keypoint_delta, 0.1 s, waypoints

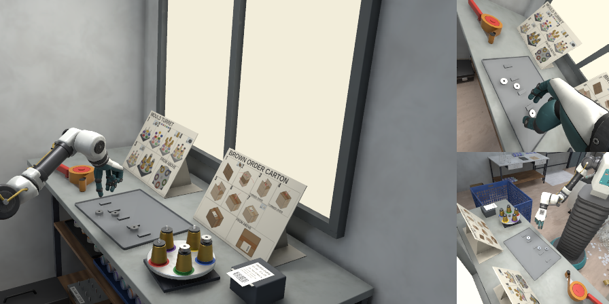R -373 666 1526, -1 100 0, 33 1 94, 38, tips 15 20 124, 24 73 126, 6 73 126, -10 40 66, -21 39 59. Base. Camera 827, 2 31 95, 100 -7 0

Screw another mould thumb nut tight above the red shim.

R481509544509499493491499507t500500500i500499500l500500500 B500500500
